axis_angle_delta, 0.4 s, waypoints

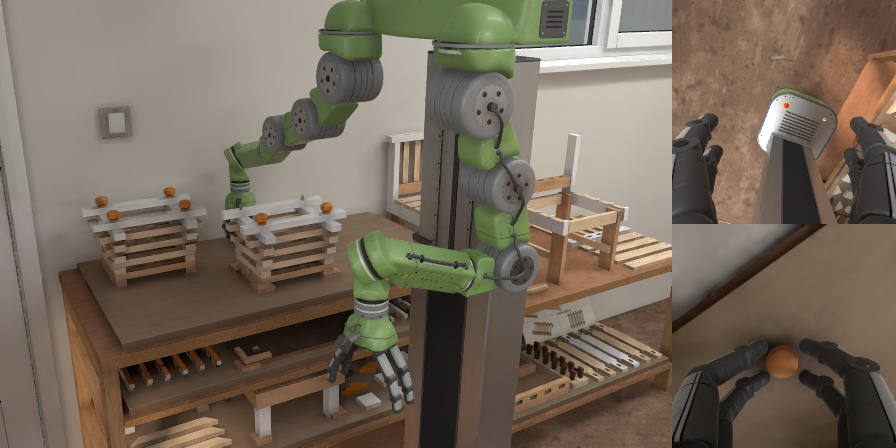R 120 -767 46, 0 0 -100, -87 50 0, 30, tips 18 -23 147, 18 23 147, -18 23 147, -18 -23 147. L 264 190 89, 0 0 -100, 34 -94 0, 126, tips 18 74 147, 18 -74 147, -18 -74 147, -18 74 147. Base. Camera 850 1082 770, -47 -82 -33, -87 50 1

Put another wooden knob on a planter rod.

right position: 0.0 0.0 0.0; gripper: 1.7; thumb: 0.0 0.9 0.0; index: 0.0 -0.7 0.0; middle: 0.0 -0.7 0.0; ring: 0.0 0.8 0.0
left position: 0.0 0.0 0.0
base: 0.0 0.0 0.0
